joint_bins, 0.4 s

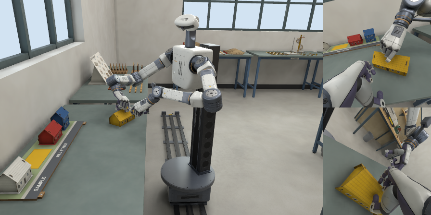R joints 54 16 -54 79 85 -78 -84, 550 35 64, 27 21 -94, -58 82 2, 20, tips 16 24 105, 17 73 107, 6 43 69, -10 41 61, -21 40 55. L joints 49 63 -67 126 48 -48 66, 465 142 79, -7 -42 -91, -99 17 0, 32, tips 16 -15 108, 16 -79 109, 6 -43 74, -9 -40 66, -21 -40 60. Torso joints 690. Base. Camera 918 1499 673, -38 -85 -36, -92 40 2

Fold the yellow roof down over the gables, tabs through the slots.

130 129 129 132 129 125 132 43 127 126 128 127 131 128 128 128 128 128 128 128 128 128 128 143 120 124 124 143 120 97 103 128 133 135 127 120 140 128 128 128 128 128 128 128 128 128 128 128 128 128
